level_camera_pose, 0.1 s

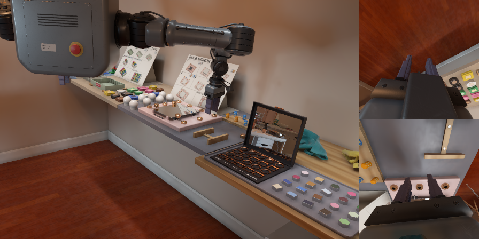R 171 447 1415, -8 99 7, -66 0 -75, 42. L -592 402 1654, 0 100 0, 15 0 99, 38. Base. Camera 543, 2 33 94, 100 -5 0
R543612604492599507434500425042 L352600664500600500515500599038 B500500500

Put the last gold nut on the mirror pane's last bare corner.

R553612597494600504447500415042 L352600663
